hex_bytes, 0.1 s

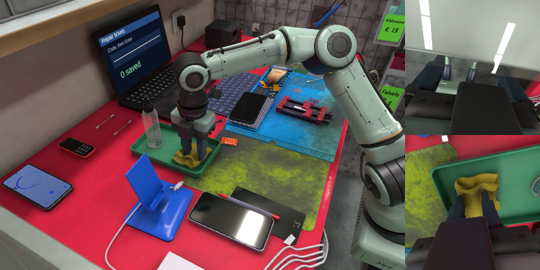R -31 497 532, 0 100 0, -89 0 46, 32. L 340 426 -14, 0 100 0, -88 0 47, 94. Camera 522, -1 64 77, 100 2 0

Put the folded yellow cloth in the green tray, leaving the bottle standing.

7FF800773800800800A92800800800800800800000
